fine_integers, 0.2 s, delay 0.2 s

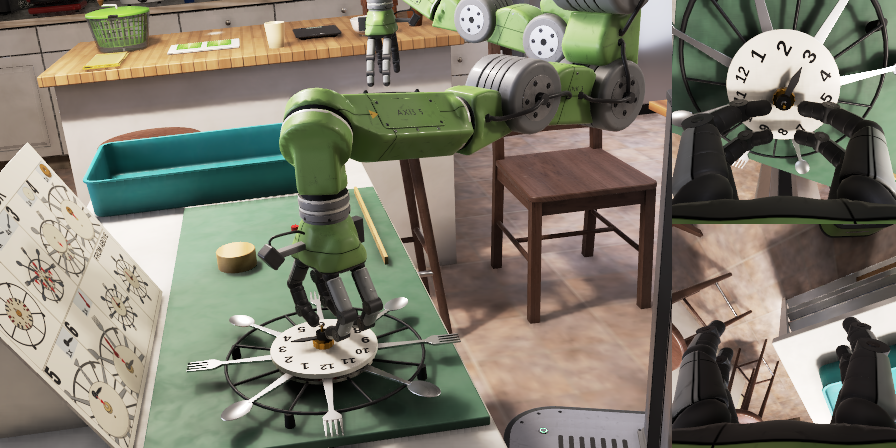R 516 -465 985, 0 0 -100, 0 100 0, 126, tips 18 -74 147, 18 74 147, -18 74 147, -18 -74 147. L 406 552 880, 0 0 -100, 74 -68 0, 25, tips 18 21 131, 18 -20 131, -18 -20 131, -18 20 131. Base. Camera 170 1389 1362, 24 -90 -37, -97 -23 -8
51624,-46469,98516,-6,-31415,-5,12610,1842,-7386,14666,1842,7368,14672,-1842,7368,14672,-1842,-7368,14672,40613,55248,88004,28750,12606,26,2516,1826,2079,13062,1842,-2037,13104,-1842,-1956,13052,-1842,1954,13056,0,0,0

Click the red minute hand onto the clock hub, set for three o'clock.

51626,-46455,98521,-6,-31408,-17,12610,1842,-7381,14668,1842,7362,14674,-1842,7362,14675,-1842,-7362,14674,41355,53616,90010,29672,10253,33,2204,1829,1916,13062,1842,-1998,13111,-1842,-1868,13099,-1842,1865,13057,-16,1,0
